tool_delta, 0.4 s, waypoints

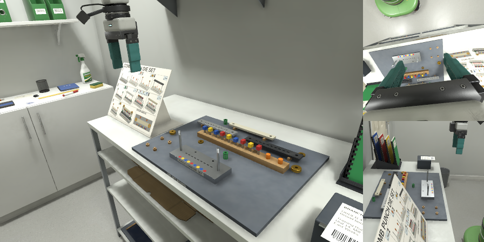R -166 101 655, 0 100 0, -66 0 75, 94. Base. Camera 443, -3 40 92, 100 7 0

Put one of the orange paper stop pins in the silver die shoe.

R500500598
